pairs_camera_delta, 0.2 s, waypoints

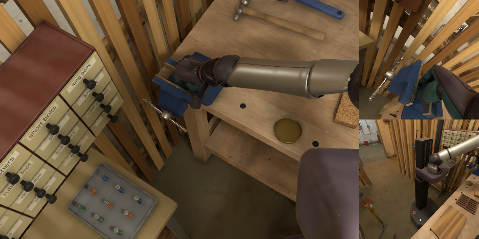R 18 -94 1141, 1 34 94, -82 -53 20, 0, tips 15 38 124, 17 52 125, 6 44 68, -10 41 61, -21 40 55. Camera 1098, -12 -41 -91

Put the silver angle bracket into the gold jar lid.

position x=+3 y=-9 z=-6 rotation rx=+0.4 ry=+1.7 rz=+3.6 grip=+1 thumb thumb_x=+1 thumb_y=+4 thumb_z=-1 index index_x=+1 index_y=-4 index_z=-1 middle middle_x=+0 middle_y=+0 middle_z=+0 ring ring_x=+0 ring_y=+0 ring_z=+0 little little_x=+1 little_y=+0 little_z=+0
